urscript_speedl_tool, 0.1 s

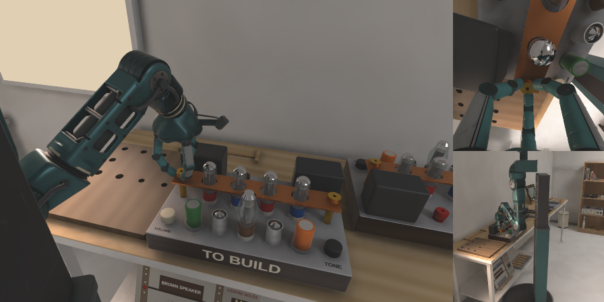R -94 358 497, 0 100 0, -47 0 -88, 18, tips 0 -19 152, 14 8 151, -14 8 152. Base. Camera 497, 1 52 85, 100 -2 0

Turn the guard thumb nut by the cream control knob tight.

speedl(in_tool([-0.002, 0.001, 0.009, 0.04, 0.07, -0.81]), a=5)
rq_move(223)
set_thumb([0.000, -0.014, -0.008])
set_index([0.002, 0.011, -0.008])
set_middle([-0.013, 0.002, -0.008])
set_base([0.000, 0.000, 0.00])
